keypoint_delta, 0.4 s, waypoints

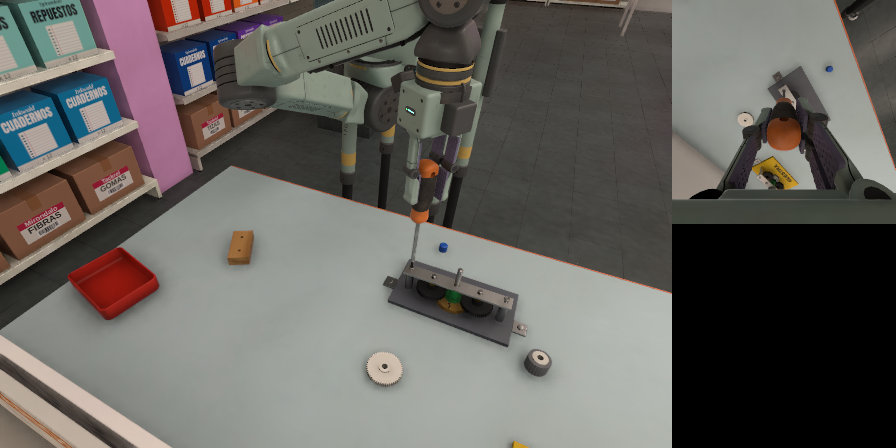R 123 307 466, -1 100 1, 87 0 49, 30. Base. Camera 520, 0 63 78, 100 0 0

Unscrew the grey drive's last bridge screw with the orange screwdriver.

R499501500529500509473500488
